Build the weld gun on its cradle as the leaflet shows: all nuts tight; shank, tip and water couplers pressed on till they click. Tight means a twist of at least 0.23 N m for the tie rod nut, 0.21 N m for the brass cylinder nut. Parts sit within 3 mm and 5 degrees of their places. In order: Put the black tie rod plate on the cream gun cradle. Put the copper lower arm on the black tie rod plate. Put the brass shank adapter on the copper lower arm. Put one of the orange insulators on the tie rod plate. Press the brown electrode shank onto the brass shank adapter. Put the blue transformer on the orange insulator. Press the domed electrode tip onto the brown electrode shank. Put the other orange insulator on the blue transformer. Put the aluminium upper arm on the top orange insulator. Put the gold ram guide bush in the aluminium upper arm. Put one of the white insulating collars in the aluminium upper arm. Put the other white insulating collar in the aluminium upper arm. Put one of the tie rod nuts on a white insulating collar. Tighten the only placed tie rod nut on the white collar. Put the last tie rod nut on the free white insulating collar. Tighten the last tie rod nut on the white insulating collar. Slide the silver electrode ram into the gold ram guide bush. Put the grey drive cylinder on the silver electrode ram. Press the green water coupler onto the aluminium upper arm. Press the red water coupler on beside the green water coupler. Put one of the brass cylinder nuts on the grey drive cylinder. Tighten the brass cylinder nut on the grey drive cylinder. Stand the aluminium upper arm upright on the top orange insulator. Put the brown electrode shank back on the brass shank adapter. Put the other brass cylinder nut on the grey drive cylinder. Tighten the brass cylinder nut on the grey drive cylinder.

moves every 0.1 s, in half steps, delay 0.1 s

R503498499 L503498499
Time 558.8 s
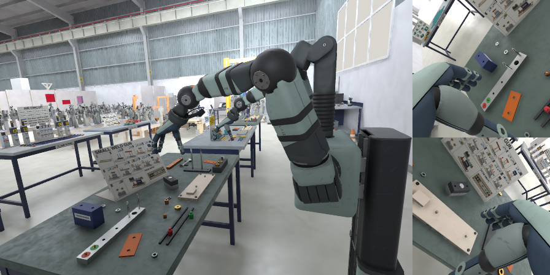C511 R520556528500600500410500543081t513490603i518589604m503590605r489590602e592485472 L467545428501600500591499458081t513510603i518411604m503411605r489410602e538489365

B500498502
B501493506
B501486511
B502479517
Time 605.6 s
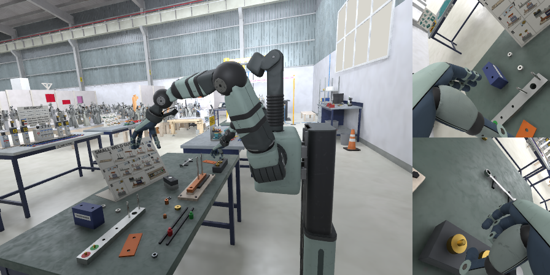C511 R514606603500600500417500555021t513516590i514563591m505536562r492533555e558501557 L441545452501600500595499469081t513510603i518411604m503411605r489410602e519489398

hold
hold
R501516498500498500500
R498534499500496500500
R500544500
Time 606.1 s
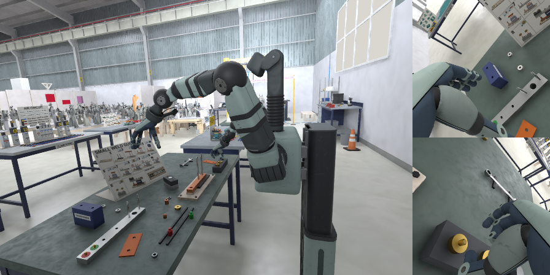C511 R514607603500600500416500555025t513514591i513565591m505537563r492534556e557502558 L441545451501600500595499469081t513510603i518411604m503411605r489410602e519489398

R501546498
R501536498
R501524498t500502500i500498500
R502512496t501505500i501495501
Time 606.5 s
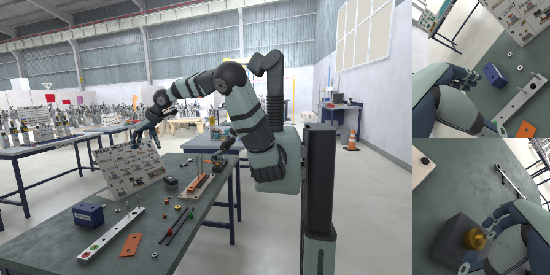C511 R514617603500600500416500554025t513514591i513565591m505537563r492534556e554508563 L441545452501600500595499469081t513510603i518411604m503411605r489410602e519489398

R502504496
Ri500495500
Ri500495500
Rt500501500i501495500
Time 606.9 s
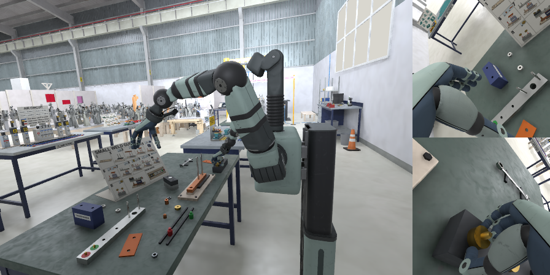C511 R514619603500600500416500553018t514518591i514560592m505537563r492534556e554510564 L441545452501600500595499469081t513510603i518411604m503411605r489410602e519489397

Rt500503500i501495500
Rt500504500i500500499
Rt500500499i500498499
Rt500504498i501494497m500500498r500500498
Rt501507497i502490496m500500497
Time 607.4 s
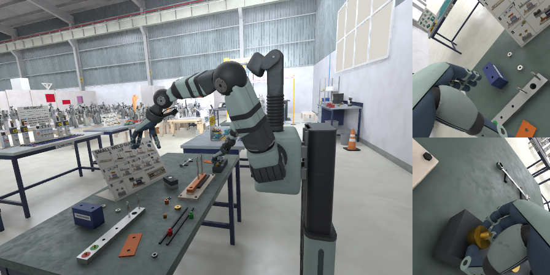C511 R514619603500600500416500554015t514520591i514558592m505537563r492534556e554510564 L441545452501600500595499469081t513510603i518411604m503411605r489410602e519489397

Rt501509497i502490496r500500497
Rt501509497i502489496m500500497
Ri501489496r500500498
Rm501500497r500500498
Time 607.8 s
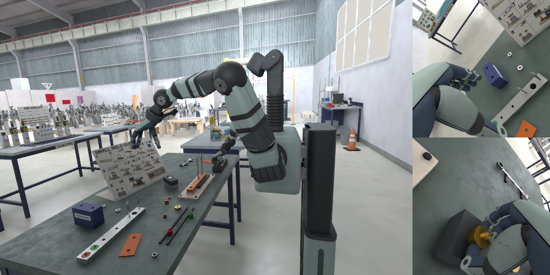C511 R514619603500600500416500554013t514521590i515556592m505537559r492534553e554510564 L441545452501600500595499469081t513510603i518411604m503411605r489410602e519489397

R502494496r500500498
R501486498
R503476499m500500498r500500498
R503468499
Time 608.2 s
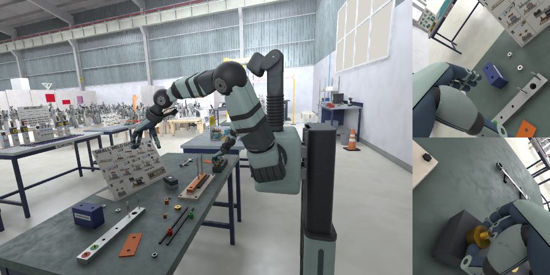C511 R514618603500600500416500553013t514521591i514556592m506537557r492534550e554509564 L441545452501600500595499469081t513510603i518411604m503411605r489410602e519489397

R501458498
R501450498i502489495m500500498r500501498
R502440496
R502428496
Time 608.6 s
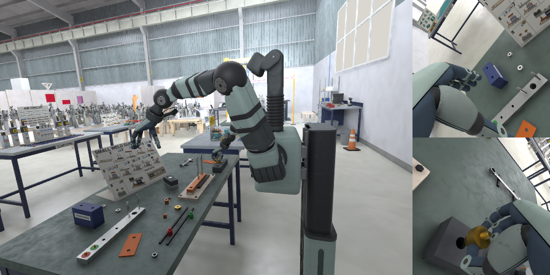C511 R514610604500600500416500554013t515521591i514556592m506537554r492534548e557504559 L441545452501600500595499469081t513510603i518411604m503411605r489410602e519489397

R502416496
R502408496m500501499r500501499e512460446
R501408498e492466437
R501414498e479474440
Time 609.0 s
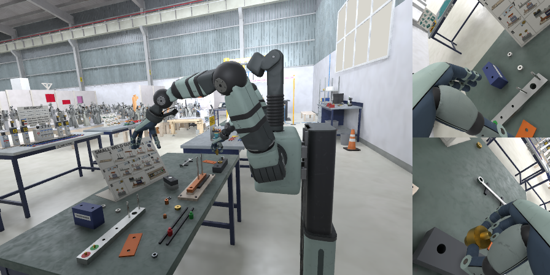C511 R514592603500600500416500554013t515521591i514556592m506537553r492535547e561495549 L441545452501600500595499469081t513510603i518411604m503411605r489410602e519489398

R502438496e482484457
R501470498e492494480
R501492498500500500500e497500496
hold
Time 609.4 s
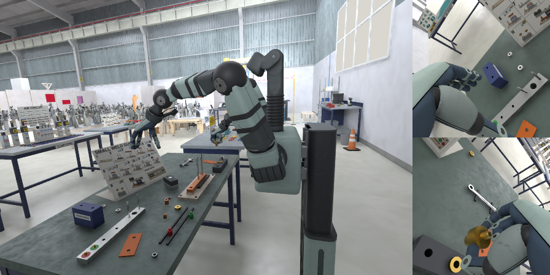C511 R514579603500600500415500553014t515521591i514556592m506538552r492536546e558491540 L441545451501600500595499469081t513510603i518411604m503411605r489410602e519489398

R503500499
hold
hold
R503498499
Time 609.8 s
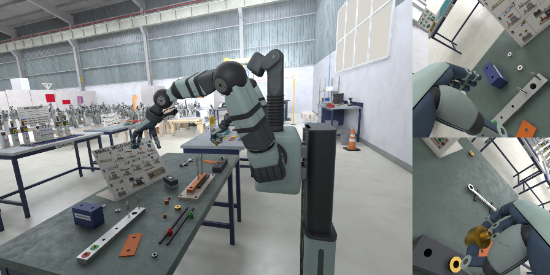C511 R514579603500600500416500554014t515521591i514556592m506538552r492536546e558491540 L441545452501600500595499469081t513510603i518411604m503411605r489410602e519489398

hold
hold
hold
B500502500
B500509500
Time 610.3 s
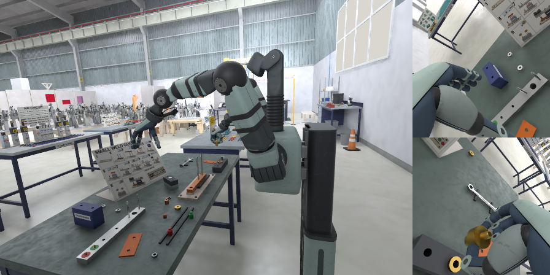C511 R514580603500600500416500554014t515521591i514556592m506538552r492536546e558491540 L441545452501600500595499469081t513510603i518411604m503411605r489410602e519489397

B500520500
B500531500
B500541500
B499549501
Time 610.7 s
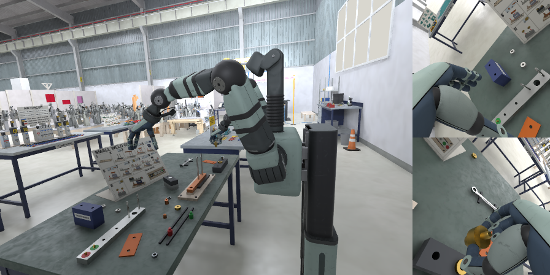C511 R512580597500600499416500554014t515521591i514556592m506538552r492536546e556490532 L439544445501600499595499469081t513510603i518411604m503411605r489410602e516489390

B499555501
B500560500
B500564500
Rt499509497 B499566500
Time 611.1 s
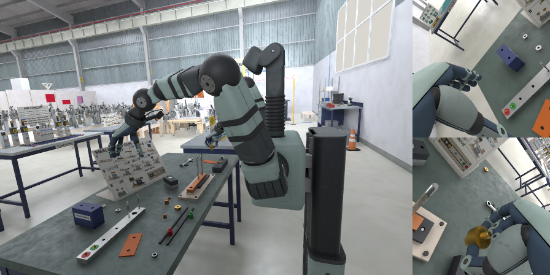C511 R504579573500600500415500553014t515521591i514556592m506538552r492536546e548491510 L432545421501600500595499469081t513510603i518411604m503411605r489410602e509489367

B499566501
B500563501
R503498499 B500560500
B499554500
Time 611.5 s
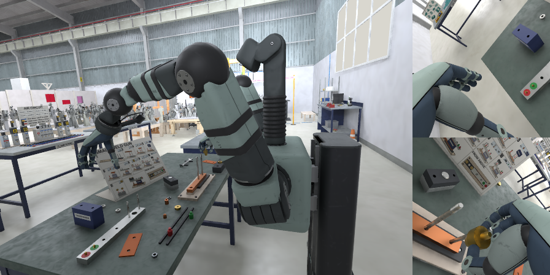C511 R495579545500600500415500553013t513521591i514556592m506538552r492536546e539491483 L423545393501600500595499469081t513510603i518411604m503411605r489410602e501489340

B499547500
B500539500
B500529500
B500519501
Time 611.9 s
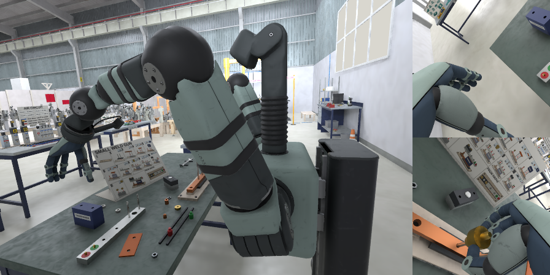C511 R488579525500600500415500553013t513521591i514556592m506538552r492536546e533491462 L417545373501600500595499469081t513510603i518411604m503411605r489410602e494489320

B500509500
hold
hold
hold
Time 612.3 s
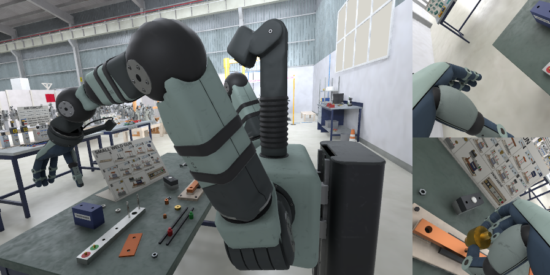C511 R487579520500600500415500553013t513521591i514556592m506538552r492536546e531491458 L415545368501600500595499469081t513510603i518411604m503411605r489410602e493489315

hold
hold
hold
hold
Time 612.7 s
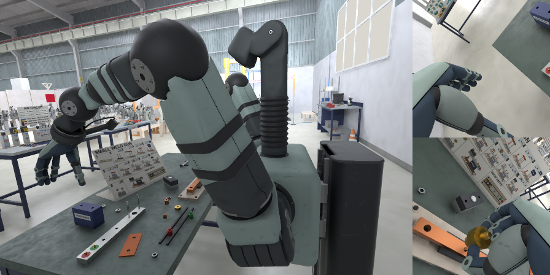C511 R487580521500600500415500553013t513521591i514556592m506538552r492536546e532491458 L415545369501600500595499469081t513510603i518411604m503411605r489410602e493489315

hold
R488530496
R473562491
R463582488500502500500
